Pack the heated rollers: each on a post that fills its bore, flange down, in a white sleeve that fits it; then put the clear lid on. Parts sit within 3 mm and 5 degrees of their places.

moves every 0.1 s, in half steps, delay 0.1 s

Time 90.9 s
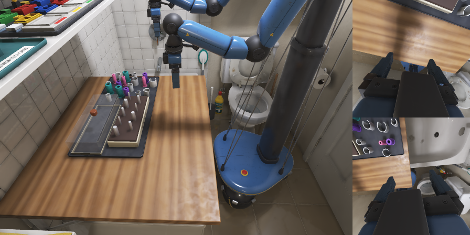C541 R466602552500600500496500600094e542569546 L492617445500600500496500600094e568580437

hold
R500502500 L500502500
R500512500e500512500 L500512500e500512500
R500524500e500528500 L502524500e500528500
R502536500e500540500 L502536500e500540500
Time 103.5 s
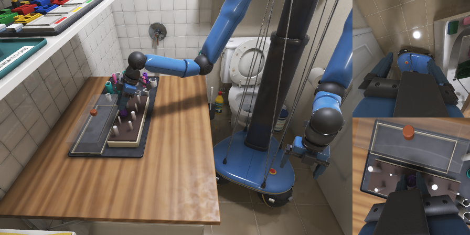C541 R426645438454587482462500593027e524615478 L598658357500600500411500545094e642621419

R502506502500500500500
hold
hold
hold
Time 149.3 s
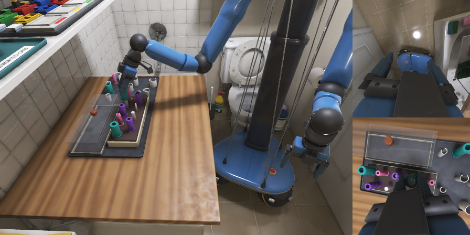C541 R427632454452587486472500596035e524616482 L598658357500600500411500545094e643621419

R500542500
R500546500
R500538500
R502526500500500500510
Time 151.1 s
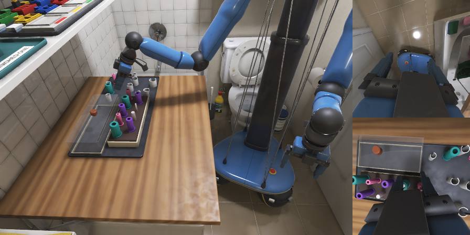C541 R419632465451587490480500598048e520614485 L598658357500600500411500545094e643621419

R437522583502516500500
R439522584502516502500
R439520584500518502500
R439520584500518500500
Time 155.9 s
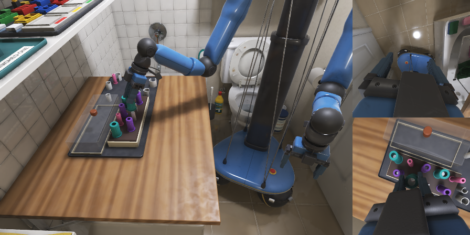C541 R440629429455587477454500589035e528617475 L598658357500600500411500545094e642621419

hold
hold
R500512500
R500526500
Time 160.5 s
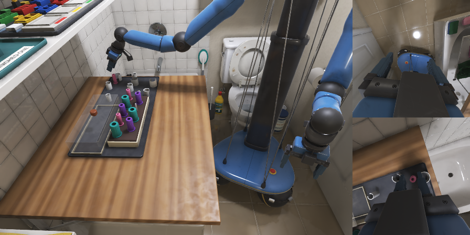C541 R393643529451587510520500598032e500599507 L598658357500600500411500545094e643621419

R500518500
R500536500
R500546500
R500546500500500500483
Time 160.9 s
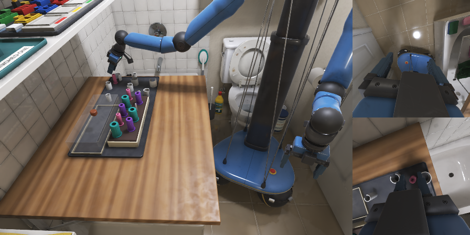C541 R393648529451587510520500598032e501599507 L598658357500600500411500545094e642621419

R502534500
R500516500
R500506500
hold
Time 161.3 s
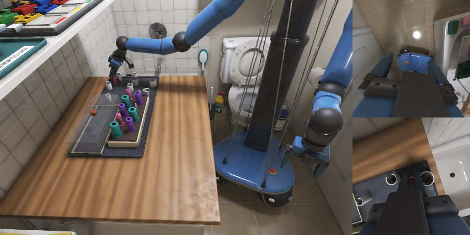C541 R393654529451587510520500598019e500598507 L598658357500600500411500545094e642621419

hold
hold
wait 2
R502466498
R505430493
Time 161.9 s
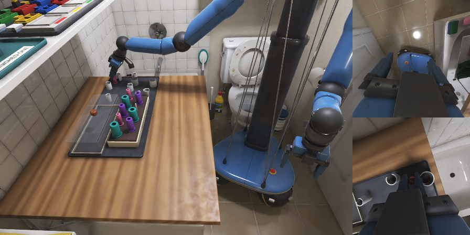C541 R394654529451587510520500598019e500598507 L598658357500600500411500545094e642621419

R514412476500496500500
R527414456500490500500
R539434431498486500500
R548456414498484500500
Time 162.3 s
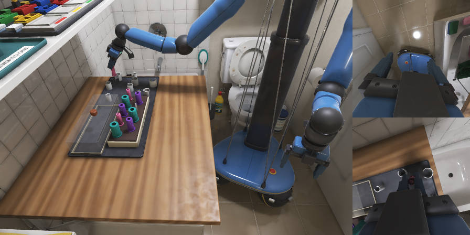C541 R398635522450586508515500599019e503602505 L598658357500600500411500545094e642621419

R553472405500480500500
R555480403500480500500
R555484403500480498500
R555484403500480498500
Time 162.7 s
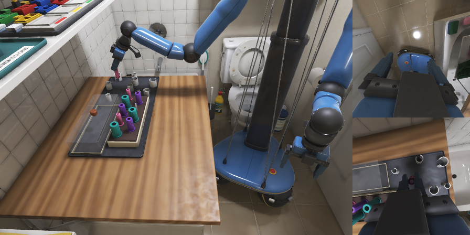C541 R409629501449586501501500600019e511609498 L598658357500600500411500545094e642621419

R556482401500480500500
R556484401500480500500
R556484401498480500500
R556484401498480498500
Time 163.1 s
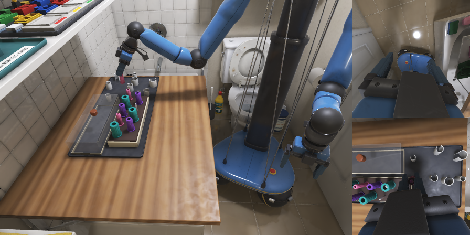C541 R421626480450586494486499599019e519614491 L598658357500600500411500545094e642621419

R556482401500480498500
R555484403500480500500
R555490403500482500500
R552502409498482500500
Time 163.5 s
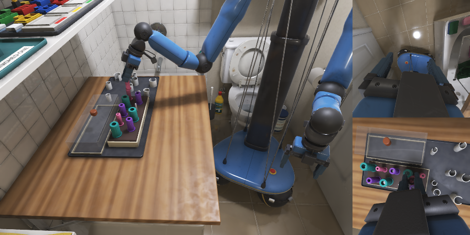C541 R433622458452586486472499596019e524616484 L598658357500600500411500545094e642621419

R539522433498486500500
R522538463500492500500
R508532485
R503516496
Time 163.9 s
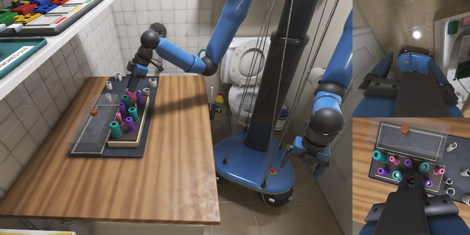C541 R440627445453586482464499593019e530619481 L598658357500600500411500545094e642621419

hold
hold
hold
R500512500
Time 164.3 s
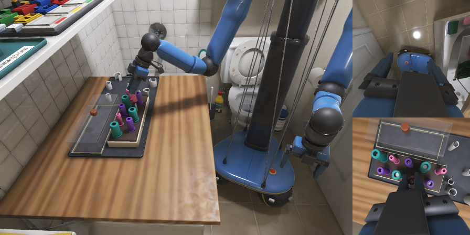C541 R441629445453586482464500593019e532619481 L598658357500600500411500545094e642621419

R500528500
R500534502
R500534502
R500542500
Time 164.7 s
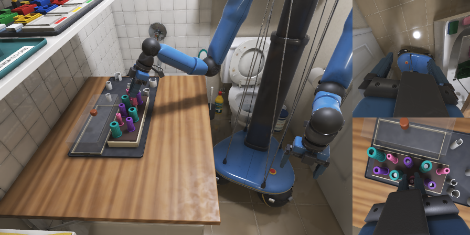C541 R440634445453586482464500593019e534620482 L598658357500600500411500545094e643621419

R500546500
R500538500
R500526500500500500510
R500514500
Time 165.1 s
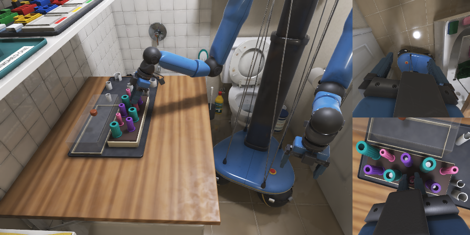C541 R440643445453587482464500593019e537622483 L598658357500600500411500545094e642621419

hold
R500502500
hold
hold
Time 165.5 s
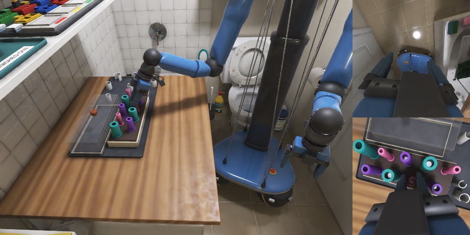C541 R440645445453586482464499593029e537622483 L598658357500600500411500545094e643621419

hold
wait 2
R502466502
R503438509498500500517
R504446543500508498500
